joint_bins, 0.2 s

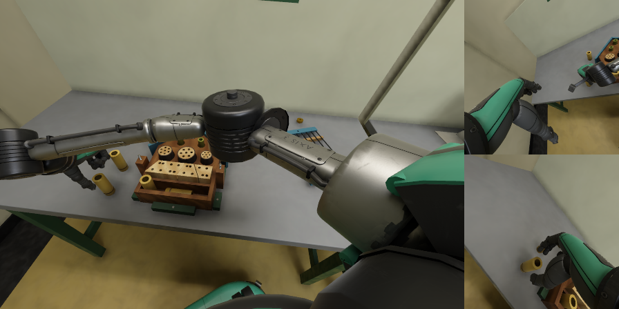R joints 84 -6 -91 69 42 -89 91, 531 132 91, 0 -4 -100, 97 -24 1, 51, tips 15 13 125, 24 80 126, 6 80 126, -10 40 66, -22 39 60. L joints 108 85 -62 117 94 -91 24, 410 331 396, 0 0 -100, -99 16 0, 96, tips 15 12 123, 21 -106 124, 4 -106 125, -13 -107 122, -28 -104 102. Torso joints 272. Base. Head -28 43. Camera 114 -38 505, 58 -34 -74, -46 -88 4

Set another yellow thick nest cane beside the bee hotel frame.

138 132 138 135 137 121 124 136 128 128 128 128 128 128 128 128 128 128 128 128 128 128 128 128 128 128 128 128 128 128 255 128 128 128 128 128 128 128 128 128 128 128 128 128 128 128 128 128 128 128 128 128
